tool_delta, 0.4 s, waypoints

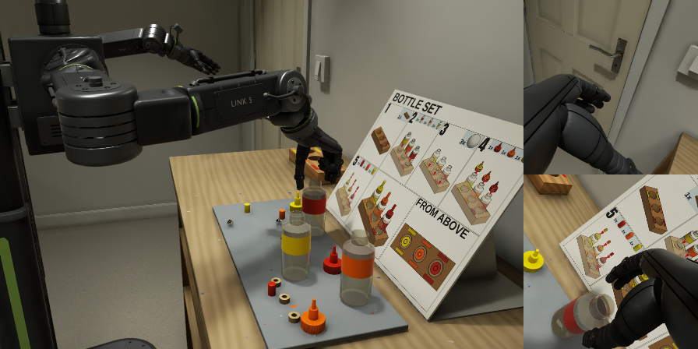R 102 285 786, 0 100 0, 83 0 56, 60, tips 13 3 105, 20 75 106, 5 76 105, -8 34 56, -18 33 50. L -169 152 1502, 74 61 -26, -33 0 -94, 81, tips 13 10 103, 18 -89 104, 3 -90 105, -11 -90 102, -24 -88 86. Base. Camera 406, 0 33 94, 100 0 0

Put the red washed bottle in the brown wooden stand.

R500500533500500500501t500500500i500500500m500500500r500500500l500500499 L500500500t500500500r500500500 B500500500
